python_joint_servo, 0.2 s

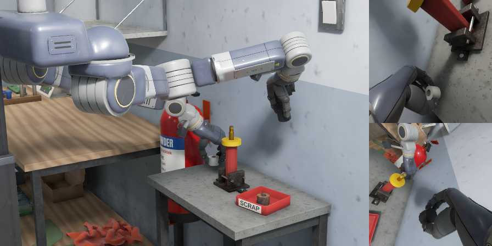R joints -23 85 72 57 -28 -95 -99, 676 -125 248, 30 4 -95, 32 94 14, 27, tips 15 24 124, 24 66 125, 5 67 125, -10 43 56, -22 42 51. L joints 32 71 -96 61 59 -36 -7, 673 168 33, 23 25 -94, -74 68 0, 26, tips 16 -25 124, 21 -66 125, 3 -66 126, -12 -60 122, -28 -62 109. Torso joints 561. Base. Camera -450 -1202 620, 57 78 -25, 80 -60 -2
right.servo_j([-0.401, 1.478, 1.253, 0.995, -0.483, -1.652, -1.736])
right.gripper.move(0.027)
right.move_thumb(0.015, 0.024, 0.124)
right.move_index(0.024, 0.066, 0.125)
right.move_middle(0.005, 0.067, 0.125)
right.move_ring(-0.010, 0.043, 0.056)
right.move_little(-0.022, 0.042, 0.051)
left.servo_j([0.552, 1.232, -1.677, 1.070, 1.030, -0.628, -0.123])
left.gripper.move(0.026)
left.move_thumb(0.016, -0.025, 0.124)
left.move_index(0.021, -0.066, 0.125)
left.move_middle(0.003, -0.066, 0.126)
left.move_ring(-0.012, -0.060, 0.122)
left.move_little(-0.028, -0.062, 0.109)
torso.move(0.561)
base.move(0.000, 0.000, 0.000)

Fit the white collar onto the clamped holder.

right.servo_j([-0.402, 1.478, 1.252, 0.997, -0.483, -1.653, -1.736])
right.gripper.move(0.013)
right.move_thumb(0.017, 0.045, 0.118)
right.move_index(0.022, 0.056, 0.123)
right.move_middle(0.005, 0.057, 0.121)
right.move_little(-0.021, 0.042, 0.051)
left.servo_j([0.558, 1.286, -1.645, 1.152, 1.038, -0.713, -0.096])
left.gripper.move(0.011)
left.move_thumb(0.016, -0.037, 0.121)
left.move_index(0.021, -0.059, 0.123)
left.move_middle(0.005, -0.059, 0.124)
left.move_ring(-0.012, -0.059, 0.122)
